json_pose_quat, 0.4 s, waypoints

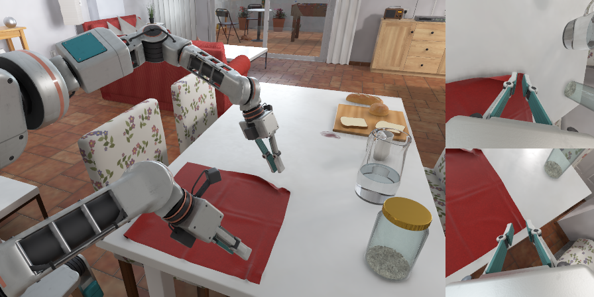R 726 186 837, 46 40 -79, 87 -35 34, 33. L 728 553 827, 44 1 -90, 83 -37 41, 15. Camera 876 -242 1341, -34 80 -49, 92 38 -1
{"right": {"position": [0.726, 0.186, 0.837], "rotation": [0.021, -0.756, -0.569, -0.323], "gripper": 0.033}, "left": {"position": [0.728, 0.553, 0.827], "rotation": [0.125, 0.805, 0.548, 0.191], "gripper": 0.015}}

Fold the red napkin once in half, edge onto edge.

{"right": {"position": [0.715, 0.189, 0.848], "rotation": [0.042, -0.794, -0.514, -0.321]}, "left": {"position": [0.720, 0.542, 0.841], "rotation": [0.093, 0.851, 0.474, 0.206]}}
